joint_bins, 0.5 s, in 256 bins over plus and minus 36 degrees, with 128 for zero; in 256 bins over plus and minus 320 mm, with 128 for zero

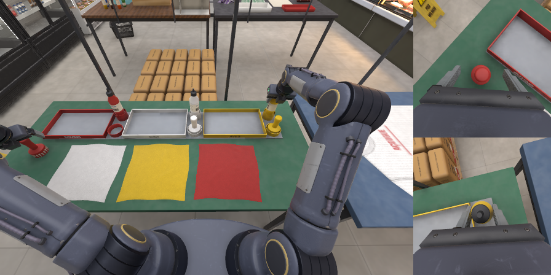R joints 0 44 -14 64 -12 41 3, 695 -332 114, 48 -7 -88, -14 -99 0, 45. L joints 55 42 0 49 2 43 -26, 469 765 83, 43 30 -85, 57 -82 0, 100. Torso joints 441. Base. Head 0 52. Camera 48 1 648, 61 0 -79, 0 -100 0

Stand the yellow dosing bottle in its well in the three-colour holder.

128 128 128 128 128 128 128 167 128 128 128 128 128 129 128 96 128 128 128 128 128 128
